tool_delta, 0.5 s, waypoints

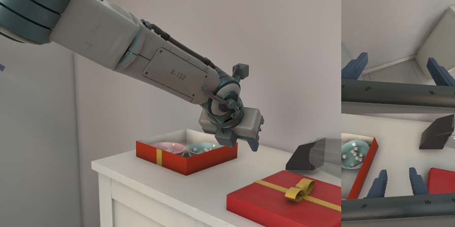R 151 252 830, 37 65 66, 87 1 -50, 40. L -610 164 1463, 82 54 17, 27 -11 -96, 110. Camera 1138, 0 22 98, 100 0 0

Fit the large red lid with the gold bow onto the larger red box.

R435639425487488510500 L500500500500500500500
